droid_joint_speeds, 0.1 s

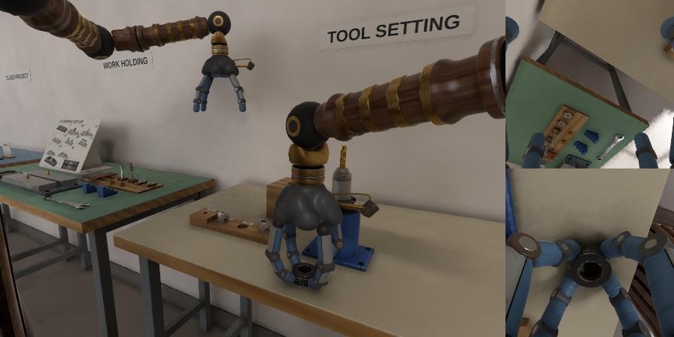R joints 64 73 -127 134 51 -77 -74, 399 -220 18, 0 0 -100, -90 44 0, 42, tips 0 -30 179, 31 0 178, 0 32 179, -31 0 178. L joints 59 86 -81 104 88 -100 135, 671 344 329, 0 0 -100, 0 -100 0, 195, tips 0 110 179, 110 0 179, 0 -110 179, -110 0 179. Torso joints 396. Camera -46 -514 336, 70 68 -21, 70 -72 -1

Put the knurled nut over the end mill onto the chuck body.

[-0.04, 0.09, 0.05, 0.07, 0.08, 0.00, -0.11, 0.86, 0.000, 0.000, 0.000, 0.000, 0.000, 0.000, 0.000, 0.000, 0.000, 0.000, 0.000, 0.000, 0.00, 0.00, 0.00, 0.00, 0.00, 0.00, 0.00, 0.00, 0.000, 0.000, 0.000, 0.000, 0.000, 0.000, 0.000, 0.000, 0.000, 0.000, 0.000, 0.000, 0.002]
